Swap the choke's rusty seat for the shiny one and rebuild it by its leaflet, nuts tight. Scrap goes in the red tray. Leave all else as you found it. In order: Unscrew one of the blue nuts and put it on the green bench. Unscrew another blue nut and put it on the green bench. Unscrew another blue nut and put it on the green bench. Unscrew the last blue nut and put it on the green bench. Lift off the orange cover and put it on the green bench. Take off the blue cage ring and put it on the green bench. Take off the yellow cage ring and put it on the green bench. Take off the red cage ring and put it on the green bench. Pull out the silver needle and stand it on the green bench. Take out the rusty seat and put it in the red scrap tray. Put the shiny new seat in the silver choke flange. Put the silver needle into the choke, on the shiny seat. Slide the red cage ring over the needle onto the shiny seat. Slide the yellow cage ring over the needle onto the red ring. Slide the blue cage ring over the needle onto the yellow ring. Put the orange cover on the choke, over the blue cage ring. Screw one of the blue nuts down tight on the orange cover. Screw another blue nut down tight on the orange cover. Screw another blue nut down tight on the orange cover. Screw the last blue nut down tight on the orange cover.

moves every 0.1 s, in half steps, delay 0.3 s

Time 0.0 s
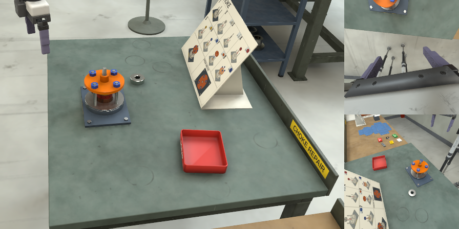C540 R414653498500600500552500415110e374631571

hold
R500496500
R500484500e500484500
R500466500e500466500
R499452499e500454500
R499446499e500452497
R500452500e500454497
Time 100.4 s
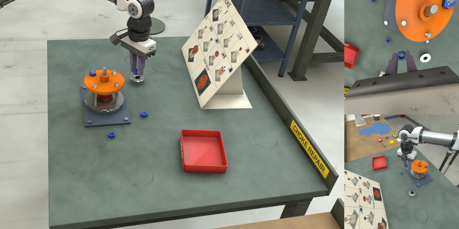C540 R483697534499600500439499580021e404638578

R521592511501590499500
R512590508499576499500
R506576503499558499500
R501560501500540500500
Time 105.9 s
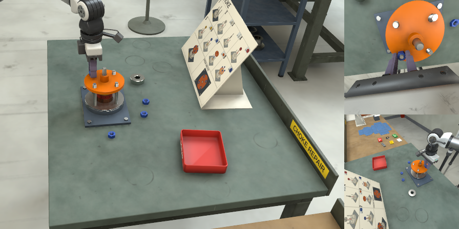C540 R444702537500600500533500405021e377649597

R500500500500382500500
R500500500500382500500e499486499
R500500500500382500500
R500500500500382500500
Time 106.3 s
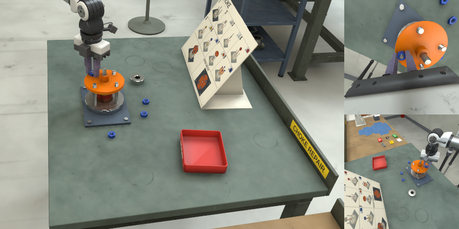C540 R444702537500600500594500467021e376644597

R500500500500382500500
R500500500499382501500
R500500500499382501500
R500500500500382500500
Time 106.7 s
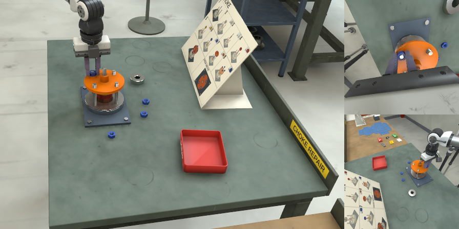C540 R444702537500600500591500541021e376641597

R500500500500382500500
R500500500500382500500
R500500500500382500500
R500500500500382500500e497478494
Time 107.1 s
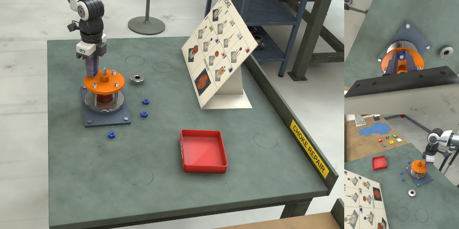C540 R444702537500600500529500596021e375636596

R500500500500382500500
R500500500500382500500e499482496
R500500500500382500500e500504503
R500500500500382500500
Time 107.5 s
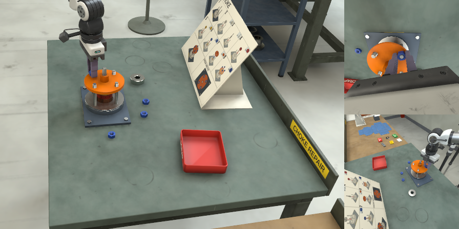C540 R444702537500600500446500584021e375630594

R500500500500382500500
R500500500500390500510
R500500500500430500500
R500500500500472500500
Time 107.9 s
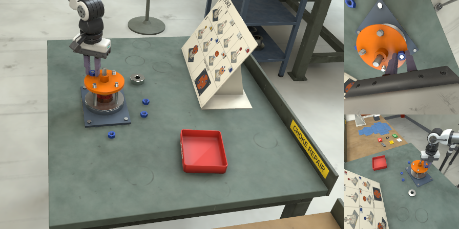C540 R444702537500600500400500503021e375626593

hold
R500498500500508500500
R500500500500550500500e500522508
R500500500500592500500
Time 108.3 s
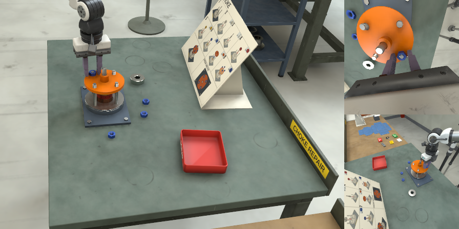C540 R444702537500600500408500461031e375624592

R500500500500614500500
R500500500500620500500
R500500500500620500500
R501500501500620500500
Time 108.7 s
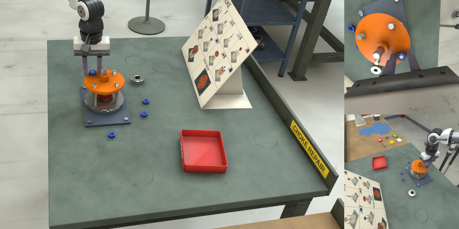C540 R444702537500600500400500505031e375629594

R500500500500620500500
R500500500500620500500
R500500500499618499500e501534507
R500500500500618500500
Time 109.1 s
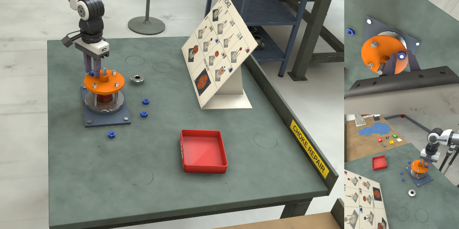C540 R444702537500600500432500573031e375633595

R500502500500620500500
R500500500500620500500
R500500500500620500500
R500500500500620500500
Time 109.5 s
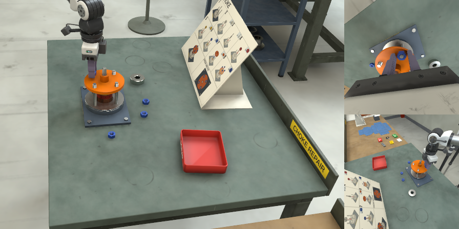C540 R444702537500600500511500599031e375639596

R500500500499620499500
R500500500499618499500
R500500500501618499500
R500500500501620499500
